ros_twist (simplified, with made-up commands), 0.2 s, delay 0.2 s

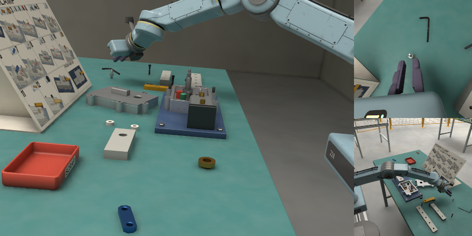R 785 -402 77, 54 -56 -63, -72 -69 1, 16. Base. Camera 571 902 317, 1 -95 -31, -100 -4 8

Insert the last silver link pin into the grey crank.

twist: {linear: {x: 0.002, y: 0.003, z: -0.017}, angular: {x: 0.00, y: 0.00, z: 0.00}}
gripper: {position: 0.016}
cmd_vel: {linear: {x: 0.000, y: 0.000}, angular: {z: 0.00}}
